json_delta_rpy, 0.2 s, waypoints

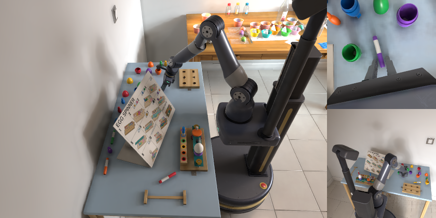R 512 -235 16, 40 0 -92, -1 -100 0, 25. Base. Camera 395 920 957, 7 -71 -70, -100 -6 -5

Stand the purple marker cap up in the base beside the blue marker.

{"arm": {"position": {"x": 0.6, "y": 0.0, "z": 0.3}, "grip": 0.01}, "base": {"forward": -0.1, "left": 0.2, "turn_left": 0.0}}
